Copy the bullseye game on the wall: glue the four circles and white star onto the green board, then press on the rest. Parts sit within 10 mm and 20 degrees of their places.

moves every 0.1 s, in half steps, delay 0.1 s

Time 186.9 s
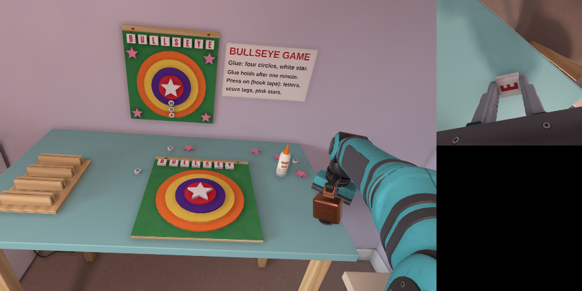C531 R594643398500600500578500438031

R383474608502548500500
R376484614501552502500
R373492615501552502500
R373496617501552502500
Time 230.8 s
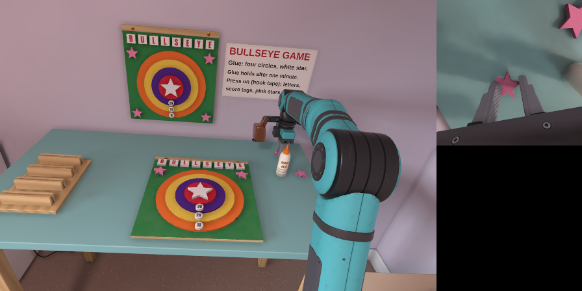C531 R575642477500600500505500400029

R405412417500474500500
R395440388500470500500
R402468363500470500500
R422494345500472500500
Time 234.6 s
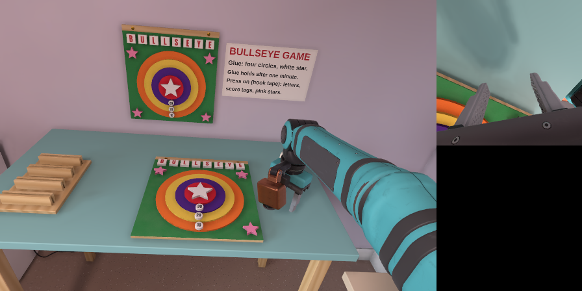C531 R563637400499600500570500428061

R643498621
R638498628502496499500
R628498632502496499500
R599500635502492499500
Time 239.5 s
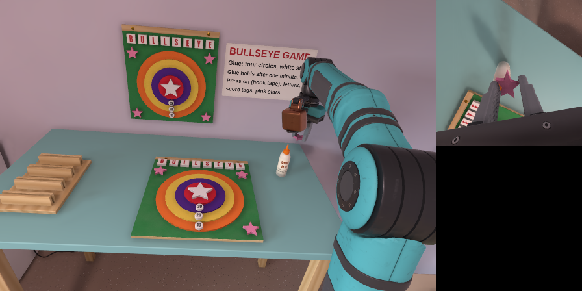C531 R579609451501600500571500430029

R350524404
R351530402
R351534402
R351536400
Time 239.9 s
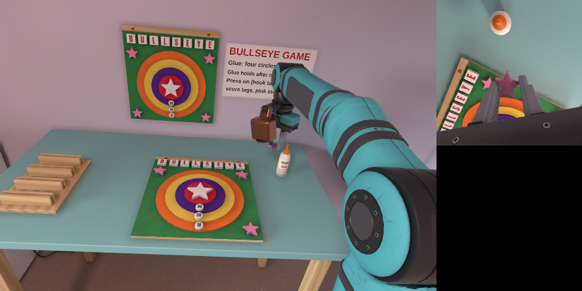C531 R554613436501600500570499428029

R353536401
R353536401500502502500
R353536401
R353538401
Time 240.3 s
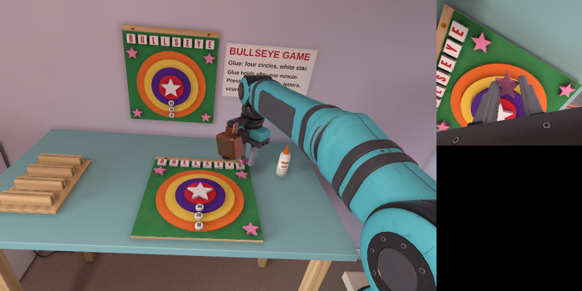C531 R530619420501600500570499428029

R353536401500502502500
R351536400500504502500
R351536402499506504500
R351536402499506504500
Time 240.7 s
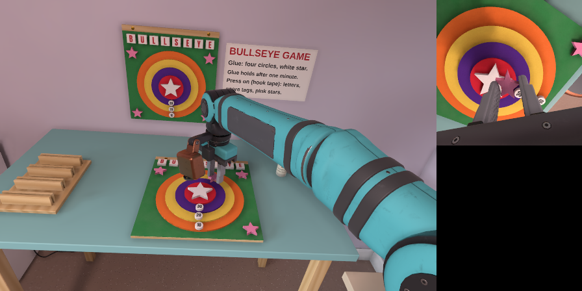C531 R506625404502600500568499427029

R351538402499508504500
R352542404500510502500
R358548406500512502500
R378556419500510502500
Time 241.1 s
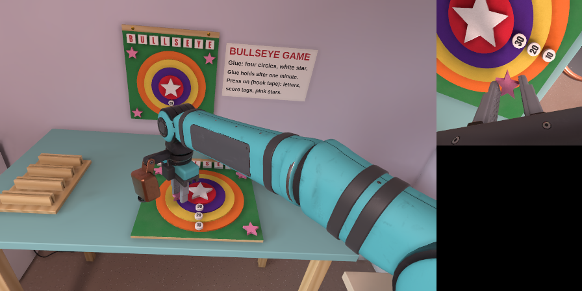C531 R481631388501600500565500424029

R404562436500508502500
R440560461
R468554480
R488538491
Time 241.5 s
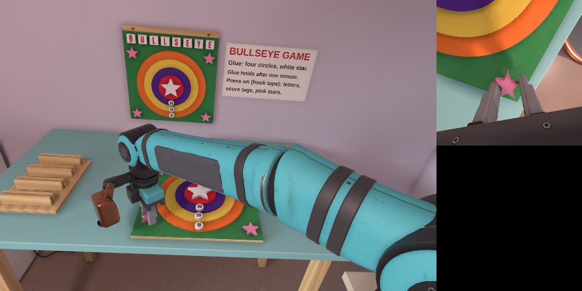C531 R464641377501600500561500421029

R499526496
R500514498
hold
hold
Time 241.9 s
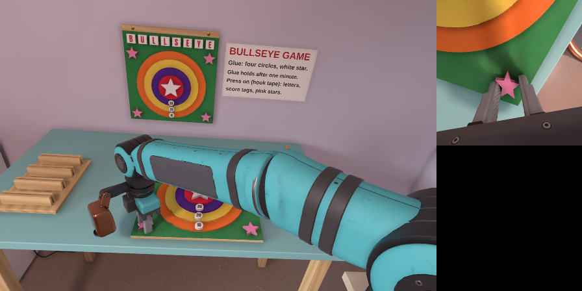C531 R462646376500600500561500421029

R500504498500500500521
hold
hold
hold
R500496498
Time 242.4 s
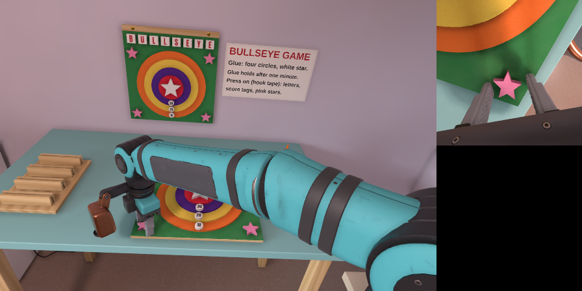C531 R462646376500600500561500421049

R500482498
R500464498500500500460
R500442500500500500460
R500436502500500500460
R500456502500500500473
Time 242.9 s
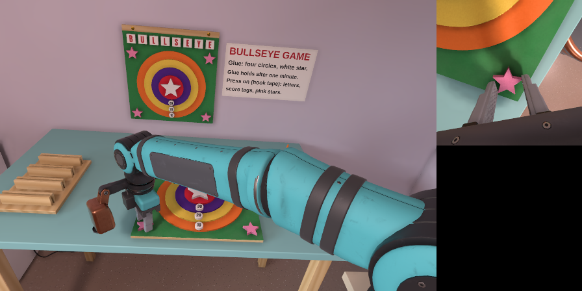C531 R462642376500600500561500421026

R500486502
R500514500
R500526500
R500532498
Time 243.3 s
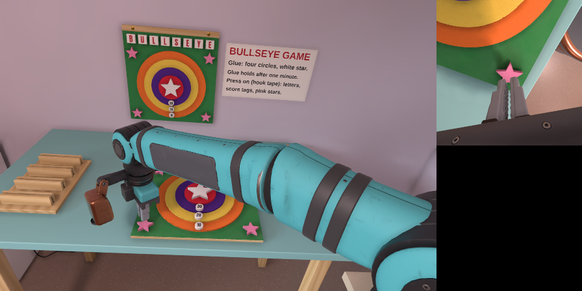C531 R462638377500600500561500421000

R500534498
R500532498
R500526498
R502516499
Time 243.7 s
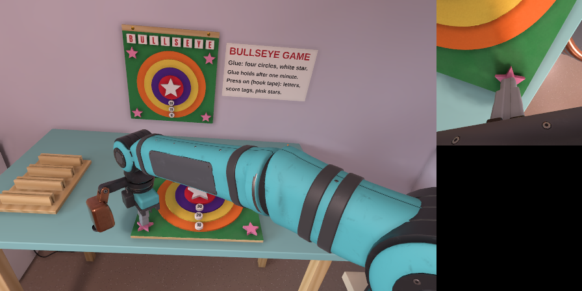C531 R461644377500600500561500421000

R502510499
R502498499
R502490499
R502498499
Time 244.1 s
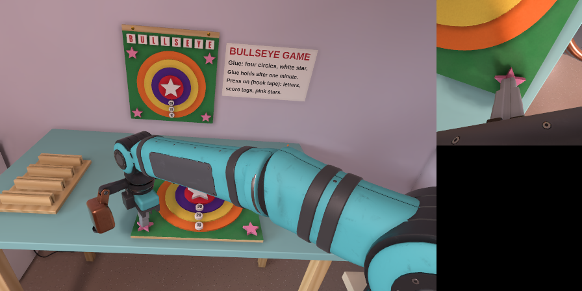C531 R461644377500600500561500421000

R503510497
R501514496
R501510496
R501498496
